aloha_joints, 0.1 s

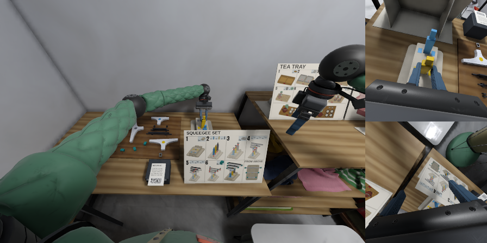R joints 106 79 -92 135 -78 97 2, 522 -375 383, 0 1 -100, -82 58 0, 110. L joints 76 10 -88 59 115 -107 -122, 803 -73 123, -70 -6 -71, -9 100 0, 25. Torso joints 695. Base. Camera 147 3 700, 73 8 -68, 11 -99 0
[1.324, 0.171, -1.539, 1.035, 2.006, -1.873, -2.124, 0.22, 1.855, 1.370, -1.606, 2.349, -1.366, 1.696, 0.034, 1.00, 0.695, 0.000, 0.000, 0.000]

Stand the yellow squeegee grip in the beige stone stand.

[1.317, 0.169, -1.539, 1.029, 2.003, -1.873, -2.129, 0.01, 1.855, 1.370, -1.606, 2.349, -1.366, 1.696, 0.034, 1.00, 0.695, 0.000, 0.000, 0.000]
